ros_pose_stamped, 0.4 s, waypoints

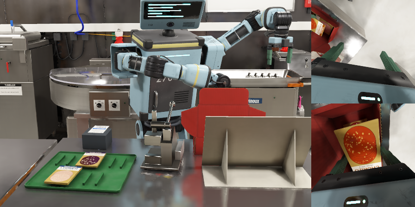R 437 86 969, 0 1 -100, -90 43 0, 94. L 411 435 1245, 0 0 -100, 0 100 0, 110. Base. Camera 1860 -820 1493, -90 36 -24, 38 93 -1
right_pose: {position: {x: 0.4372, y: 0.0861, z: 0.9694}, orientation: {x: -0.532, y: 0.846, z: 0.004, w: 0.004}}
right_gripper: {position: 0.0943}
left_pose: {position: {x: 0.4107, y: 0.4347, z: 1.2447}, orientation: {x: 0.000, y: 1.000, z: 0.002, w: 0.000}}
left_gripper: {position: 0.1100}
base: {forward: 0.0000, left: 0.0000, turn_left: 0.000}

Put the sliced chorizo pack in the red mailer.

right_pose: {position: {x: 0.4465, y: 0.0823, z: 0.9294}, orientation: {x: -0.533, y: 0.846, z: 0.003, w: 0.003}}
right_gripper: {position: 0.0863}
left_pose: {position: {x: 0.4112, y: 0.4357, z: 1.2445}, orientation: {x: 0.000, y: 1.000, z: 0.000, w: 0.000}}
base: {forward: -0.0003, left: -0.0001, turn_left: 0.000}
